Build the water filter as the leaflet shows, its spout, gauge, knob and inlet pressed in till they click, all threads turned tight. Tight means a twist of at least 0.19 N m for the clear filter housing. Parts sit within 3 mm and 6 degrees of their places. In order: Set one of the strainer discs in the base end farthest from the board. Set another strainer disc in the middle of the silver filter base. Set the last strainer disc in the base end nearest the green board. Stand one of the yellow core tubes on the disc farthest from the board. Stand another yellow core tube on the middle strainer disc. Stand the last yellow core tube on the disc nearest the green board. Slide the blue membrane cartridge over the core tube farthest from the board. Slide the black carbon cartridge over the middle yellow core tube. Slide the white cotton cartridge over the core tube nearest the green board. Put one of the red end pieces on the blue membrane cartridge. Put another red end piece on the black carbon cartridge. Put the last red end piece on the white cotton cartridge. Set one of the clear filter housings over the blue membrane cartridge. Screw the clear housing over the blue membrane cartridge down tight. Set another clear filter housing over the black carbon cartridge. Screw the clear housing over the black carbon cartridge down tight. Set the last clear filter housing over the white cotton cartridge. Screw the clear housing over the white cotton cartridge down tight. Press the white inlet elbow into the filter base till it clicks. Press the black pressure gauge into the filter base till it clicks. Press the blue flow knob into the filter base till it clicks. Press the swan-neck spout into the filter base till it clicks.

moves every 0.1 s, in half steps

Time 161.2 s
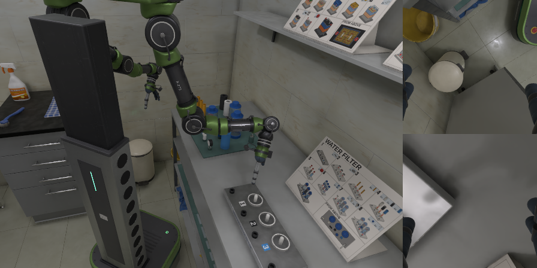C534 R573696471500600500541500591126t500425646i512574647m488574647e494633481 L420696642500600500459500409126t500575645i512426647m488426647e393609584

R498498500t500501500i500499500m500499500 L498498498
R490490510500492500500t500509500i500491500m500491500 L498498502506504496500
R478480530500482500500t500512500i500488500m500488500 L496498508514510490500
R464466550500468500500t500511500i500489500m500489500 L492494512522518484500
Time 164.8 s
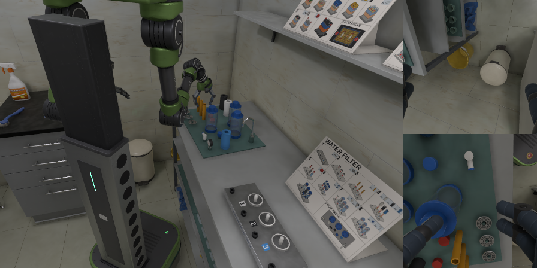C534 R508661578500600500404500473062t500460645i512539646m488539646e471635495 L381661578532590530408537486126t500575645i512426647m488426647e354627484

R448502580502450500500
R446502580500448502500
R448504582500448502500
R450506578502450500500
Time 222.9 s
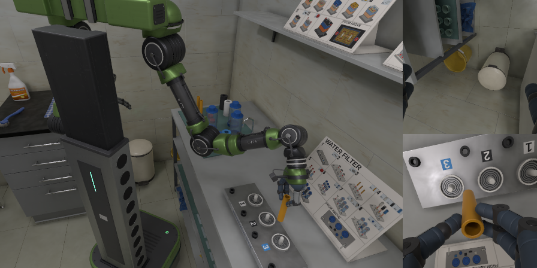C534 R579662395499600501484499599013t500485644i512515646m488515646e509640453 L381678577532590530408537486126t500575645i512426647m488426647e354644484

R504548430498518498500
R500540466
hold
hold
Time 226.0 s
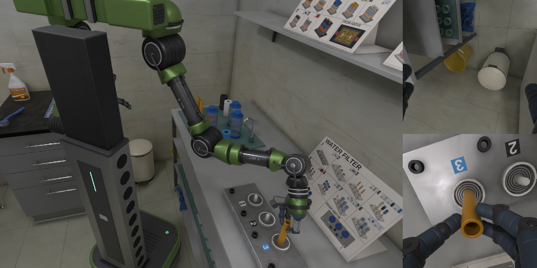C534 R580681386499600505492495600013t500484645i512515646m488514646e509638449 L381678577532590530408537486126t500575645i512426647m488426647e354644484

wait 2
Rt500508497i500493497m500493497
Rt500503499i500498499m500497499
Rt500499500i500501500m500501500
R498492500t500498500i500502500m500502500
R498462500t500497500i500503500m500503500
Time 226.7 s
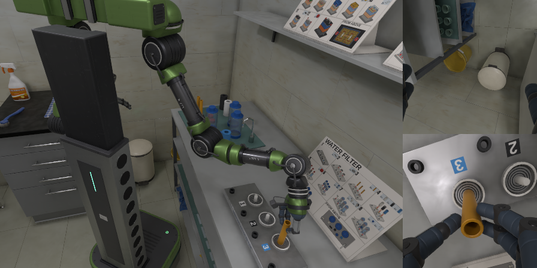C534 R580681386499600505492495600017t500482645i512516646m488516646e509638450 L381678577532590530408537486126t500575645i512426647m488426647e354644484

R496428508500498500500t500496500i500504500m500504500
R486408540500490500500t500491500i500508500m500509500
R474410580500480500500t500493500
R462434620500470500500i500506500
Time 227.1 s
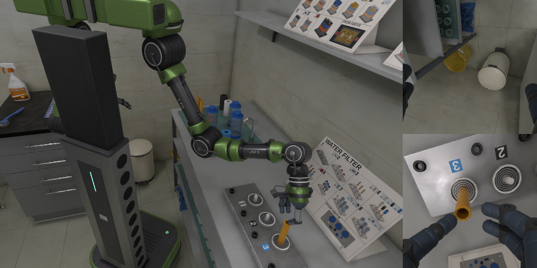C534 R579669391499600504488496599031t500475645i512523646m488523646e509639451 L381678577532590530408537486126t500575645i512426647m488426647e354644484

R456458646500464500500
R452478660500460500500
R449488666500458500500t500499500
R447492666502458502500
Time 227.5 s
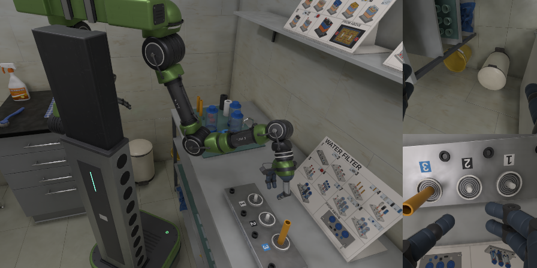C534 R572664414499600503468497595035t500474645i512526646m488526646e498647463 L381678577532590530408537486126t500575645i512426647m488426647e353644484

R447494666502458502500
R447494666502458502500
R447494666500458500500
R447492666500458500500
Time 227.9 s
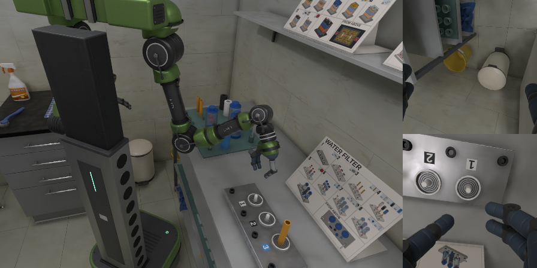C534 R565663440498600502448497585036t500473645i512526646m488526646e486651473 L381678577532590530408537486126t500575645i512426647m488426647e353644484

R447492666502458500500
R447492666502458500500
R447494666502458500500
R447494666502458500500
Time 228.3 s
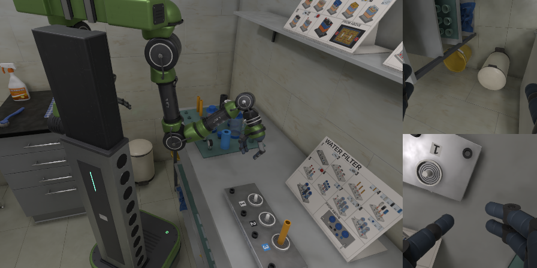C534 R557662466498600501430498571036t500473645i512526646m488526646e474653478 L381678577532590530408537486126t500575645i512426647m488426647e353644484

R447494666502458500500
R447494666502458500500
R447494666502456500500
R447494666502456500500
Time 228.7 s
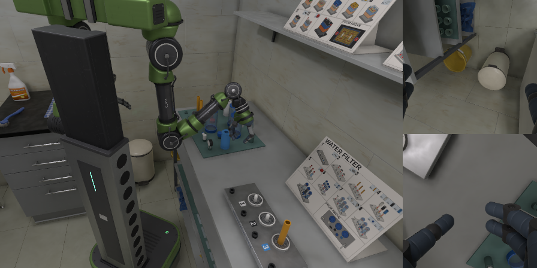C534 R550661488498600500417498556036t500473645i512526646m488526646e468654479 L381678577532590530408537486126t500575645i512426647m488426647e353644484

R447494666502458500500
R449494666502458500500
R449494666502458500500
R449494666502458500500
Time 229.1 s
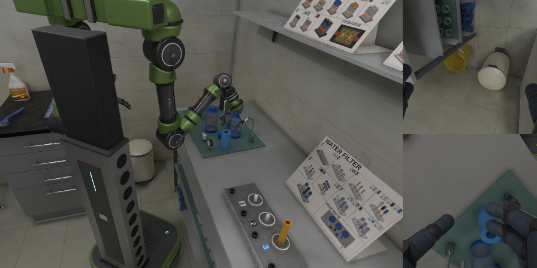C534 R541660517498600500406499533036t500473645i512526646m488526646e470653481 L381678577532590530408537486126t500575645i512426647m488426647e353644484

R447494666502458500500
R447494668502458500500
R447494668502458500500
R447492668502458500500
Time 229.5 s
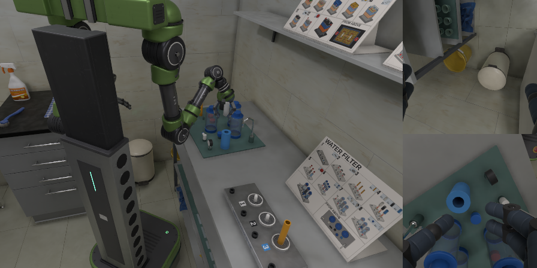C534 R534659543499600499401499511036t500473645i512526646m488526646e475653489 L381678577532590530408537486126t500575645i512426647m488426647e353644484

R447492666502458500500
R447492666502458500500
R447494666502458500500
R447496666502456500500
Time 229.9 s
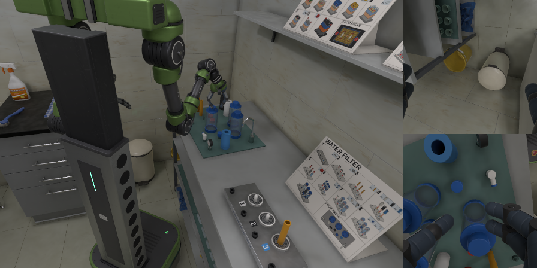C534 R526658569499600499401499488036t500473645i512526646m488526646e478650503 L381678578532590530408537486126t500575645i512426647m488426647e353644484

R447500668502456500500
R447502666502458500500
R447504666504458500500
R447510666504458500500
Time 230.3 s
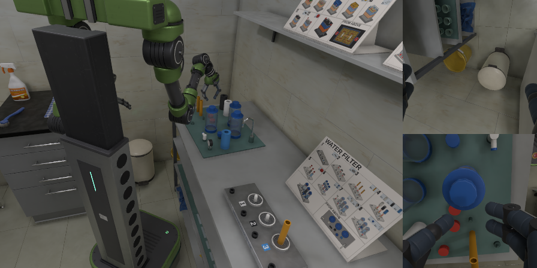C534 R518658595500600498406499466036t500473645i512526646m488526646e479644518 L381678578532590530408537486126t500575645i512426647m488426647e353644484

R449518664504458500500
R449528662502458500500
R452538656502460500500
R456554638504464500500
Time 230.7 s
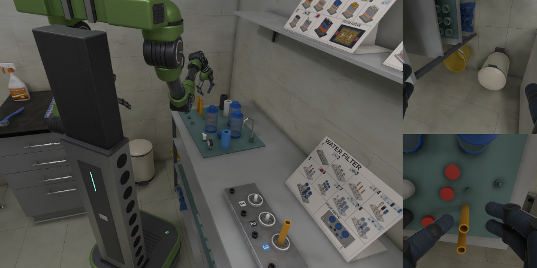C534 R511662621500600498416499446036t500473645i512526646m488526646e479635533 L381678578532590530408537486126t500575645i512426647m488426647e353644484

R464568612504472500500
R474576572504480500500
R486572538
R494550514
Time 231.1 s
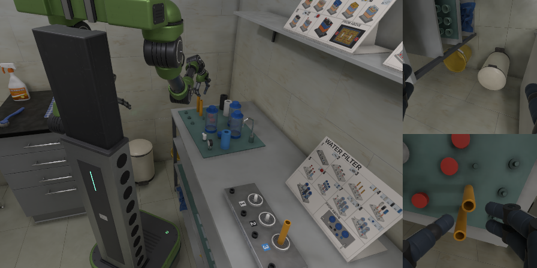C534 R506673635500600499424499435036t500473645i512526646m488526646e478630540 L381678578532590530408537486126t500575645i512426647m488426647e353644484

R498528502
hold
hold
hold
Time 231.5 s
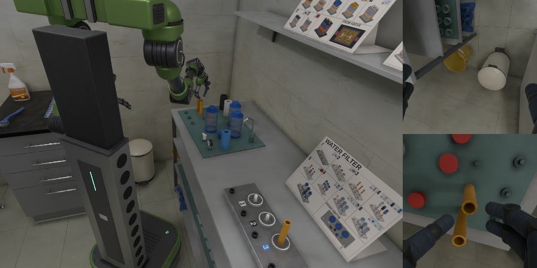C534 R506676636500600500424500435036t500473645i512526646m488526646e478630540 L381678577532590530408537486126t500575645i512426647m488426647e353644484

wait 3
R500498496
hold
R502498496
hold
hold
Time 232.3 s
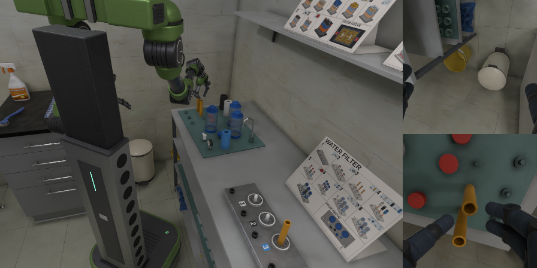C534 R506676636500600500424500435036t500473645i512526646m488526646e478630540 L381678578532590530408537486126t500575645i512426647m488426647e353644484

R500510496
R500522496
R500534496
R500540498
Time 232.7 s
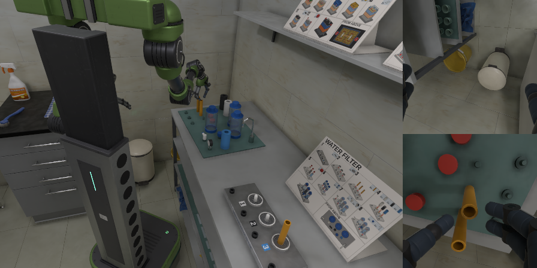C534 R506679635500600500424500435036t500473645i512526646m488526646e478631539 L381678578532590530408537486126t500575645i512426647m488426647e353644484

R500542498
R500540496
R500534498
R500526498
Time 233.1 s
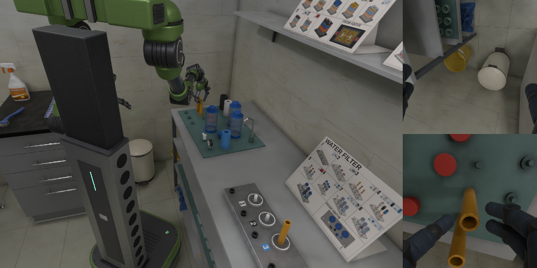C534 R506686635500600500424500435036t500473645i512526646m488526646e478631539 L381678578532590530408537486126t500575645i512426647m488426647e353644484

hold
hold
hold
hold
Rt500503500i500497500m500496500
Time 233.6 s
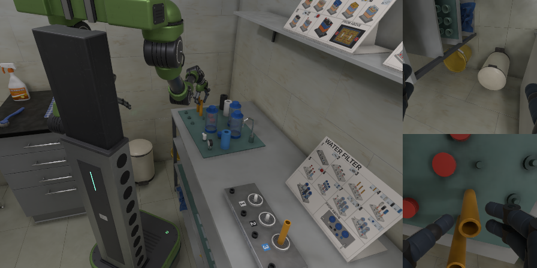C534 R506688635500600500424500435036t500473645i512526646m488526646e478631539 L381678578532590530408537486126t500575645i512426647m488426647e353644484

Rt500511500i500489500m500489500
Rm500489500
Rt500510500i500489500m500490500
Rt500503499i500498499m500497499
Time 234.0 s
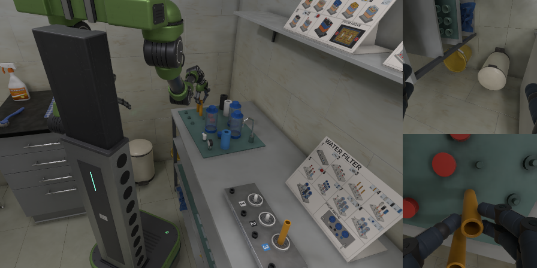C534 R506688635500600500424500435016t500483645i512516646m488516647e478631539 L381678578532590530408537486126t500575645i512426647m488426647e353644484

Rt500506497i500496498m500495498
Rt500511495i500493497m500492497
hold
Ri500492498m500491497
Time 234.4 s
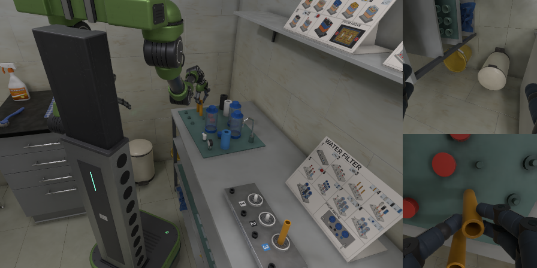C534 R506688635500600500424500435014t500485644i512516646m488515646e478631539 L381678578532590530408537486126t500575645i512426647m488426647e353644484

hold
R500492496500502500500
R500462496i500492497
R502424492
R512388474500508500500
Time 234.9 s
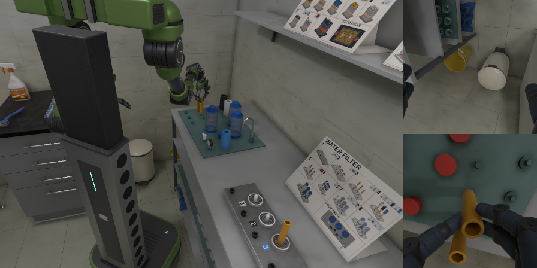C534 R506681635500600500424500435013t500485644i512515646m488515646e478631539 L381678578532590530408537486126t500575645i512426647m488426647e353644484

R522366452500514500500
R532358430500520500500
R538356416500522500500
R544358408500524500500
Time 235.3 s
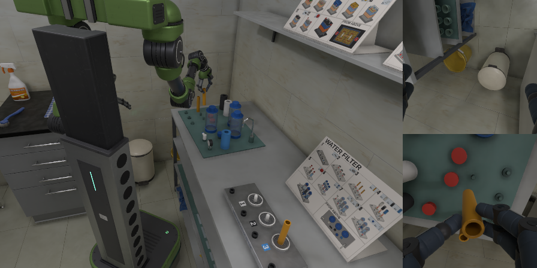C534 R511659625500600501418501443013t500485644i512515646m488515646e479633536 L381678577532590530408538486126t500575645i512426647m488426647e353644484

R546362404498526500500
R550378392498530500500
R556398380498534502500
R562430362498538502500
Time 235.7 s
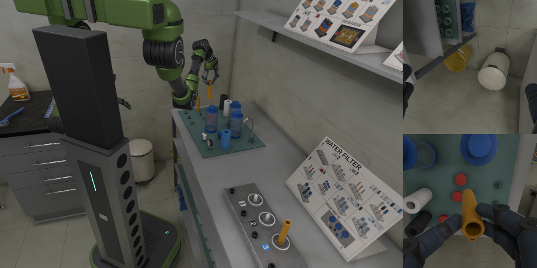C534 R519641609500600501410501457013t500485644i512515646m488515646e483634533 L381678578532590530408538486126t500575645i512426647m488426647e353644484

R568460350498542502500
R570480342498544500500
R571492338498544500500
R569500338496544500500
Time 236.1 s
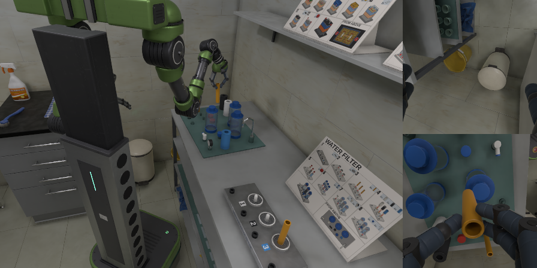C534 R530637585500600501402500479013t500485644i512515646m488515646e487639524 L381678577532590530408537486126t500575645i512426647m488426647e353644484

R567510338496544500500
R565516336496546500500
R563522336498546500500
R561524334498546500500
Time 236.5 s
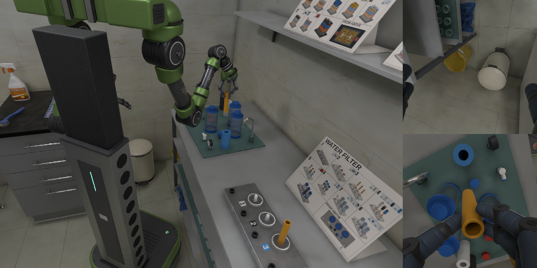C534 R541640560500600501400500503013t500485644i512515646m488515646e489645512 L381678577532590530408537486126t500575645i512426647m488426647e353644484

R559526334498544500500
R557526334498544500500
R553526334498544500500
R551526334498546500500
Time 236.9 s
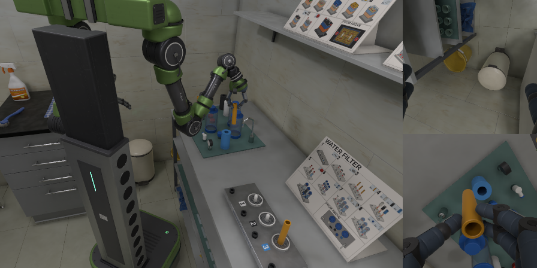C534 R549643537500600501403499524013t500485644i512515646m488515646e488649499 L381678577532590530408537486126t500575645i512426647m488426647e353644484

R549526332498546500500
R547526332498546498500
R543528330498546498500
R541526330498544498500
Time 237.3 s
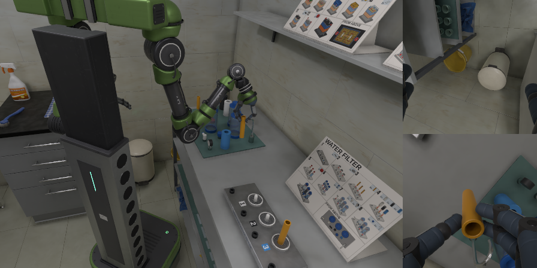C534 R557648508500600501413499550013t500485644i512515646m488515646e486651489 L381678577532590530408537486126t500575645i512426647m488426647e353644484

R537526328498544500500
R535526328498544500500
R533528328498546500500
R531526328498546500500
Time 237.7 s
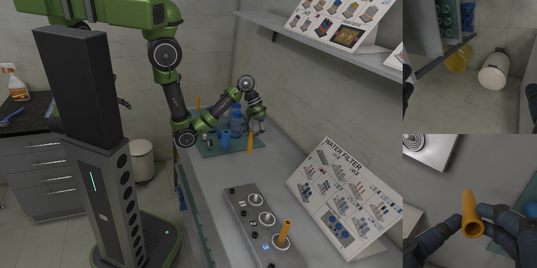C534 R562652485499600501425499566013t500485644i512515646m488515646e486652483 L381678577532590530408537486126t500575645i512426647m488426647e353644484

R531526328498546498500
R529526328498544498500
R527526326496544498500
R525526326496544500500
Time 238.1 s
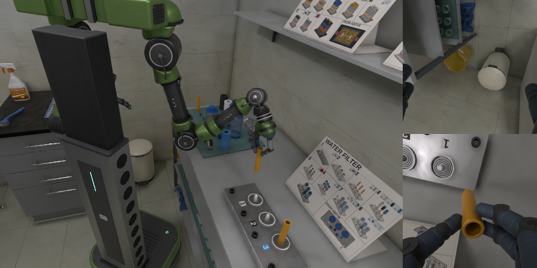C534 R567656459500600501443499582013t500485644i512515646m488515646e488651477 L381678577532590530408537486126t500575645i512426647m488426647e353644484

R523526326498544500500
R523526326498544500500
R521526328498544500500
R519528336498542500500
